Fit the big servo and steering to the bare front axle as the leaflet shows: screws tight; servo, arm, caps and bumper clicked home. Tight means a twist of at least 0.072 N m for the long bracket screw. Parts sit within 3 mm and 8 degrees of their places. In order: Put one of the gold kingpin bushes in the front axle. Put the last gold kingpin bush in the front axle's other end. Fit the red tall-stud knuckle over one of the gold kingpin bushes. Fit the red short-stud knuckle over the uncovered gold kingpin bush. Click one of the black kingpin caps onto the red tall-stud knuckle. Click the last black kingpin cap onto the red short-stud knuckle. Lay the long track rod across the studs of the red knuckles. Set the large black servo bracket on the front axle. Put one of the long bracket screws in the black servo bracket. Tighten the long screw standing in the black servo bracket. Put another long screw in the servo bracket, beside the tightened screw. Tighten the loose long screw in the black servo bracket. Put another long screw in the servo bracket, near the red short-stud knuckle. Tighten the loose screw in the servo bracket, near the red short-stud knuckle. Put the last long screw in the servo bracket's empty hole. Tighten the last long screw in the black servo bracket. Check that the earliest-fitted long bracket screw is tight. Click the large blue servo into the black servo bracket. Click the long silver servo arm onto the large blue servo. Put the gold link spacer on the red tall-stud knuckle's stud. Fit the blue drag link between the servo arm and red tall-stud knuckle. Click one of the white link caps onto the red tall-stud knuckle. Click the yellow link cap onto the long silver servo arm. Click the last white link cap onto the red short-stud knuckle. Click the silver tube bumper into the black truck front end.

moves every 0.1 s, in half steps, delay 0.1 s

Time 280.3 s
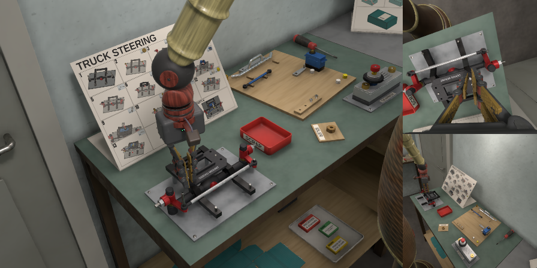C537 R478665428500600500411500454012e542513418

R509496501498414501500
R507496502498446501500
R504496501500480500500
hold
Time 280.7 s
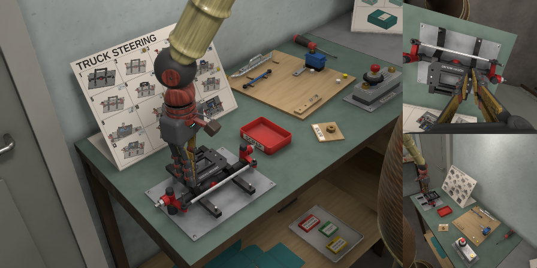C537 R479665429500600500443500418012e542512419

hold
R502496499501500502495
R502496499501502502500
R504496501500502500500
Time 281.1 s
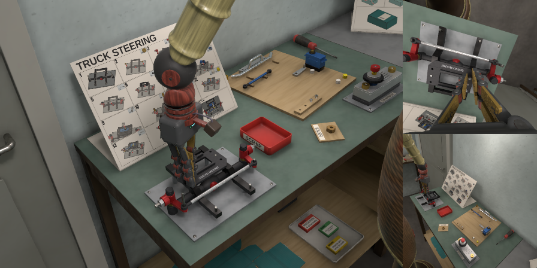C537 R479665429500600500444500417012e542512418

R504496499500508500500
R501496497500536500500
R499496496500568500500
R497496497500586500500
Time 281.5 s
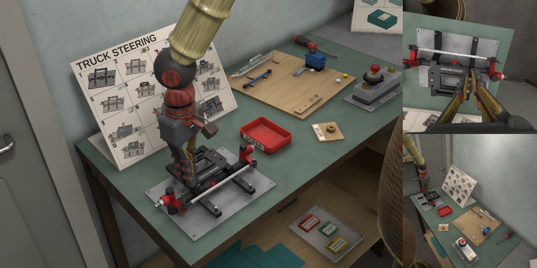C537 R479665429500600500430500429008e542512418

R497496499500584500505
R499496498501554502500
R502496499501516502500
R504496501500466500500
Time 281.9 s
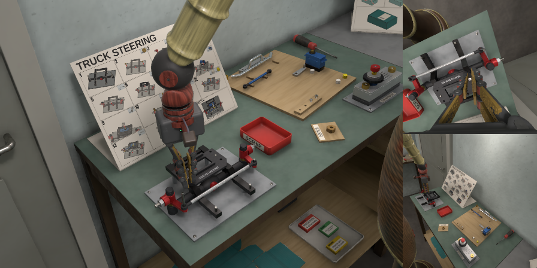C537 R478665428500600500405500469011e542513418

R507498502500428500500
R507496502500412500500
R509496501500416500495
R507496502498446501500
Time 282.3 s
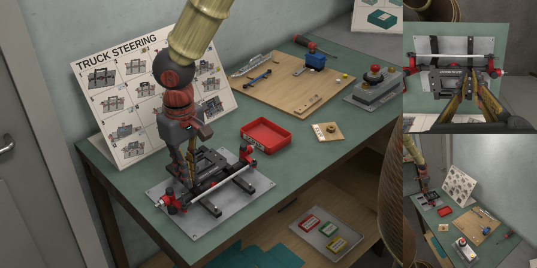C537 R479665429500600500431500428013e542512418

hold
hold
R502496499502508499500
R501496497502538499500
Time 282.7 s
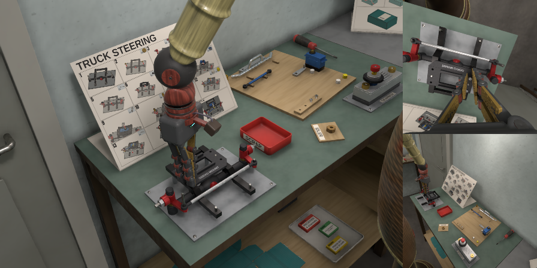C537 R479665429500600500442500419008e542512419

R501496496501568502500
R499496496501586502500
R499496496500584500504
R499496498500554500500
